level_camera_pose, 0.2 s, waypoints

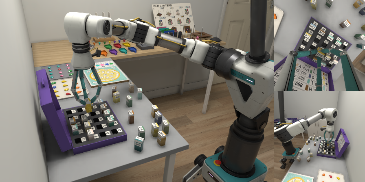R -181 474 755, 2 100 0, 43 -1 -90, 17, tips 0 -14 198, 14 7 199, -14 7 198. Base. Camera 594, 1 49 87, 100 -3 0
R455618439502600500543499410017t500500500i500500500m500500500 B500500500

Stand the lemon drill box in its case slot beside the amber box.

R440619439500600500541500409003t500507498i487494496m513495495
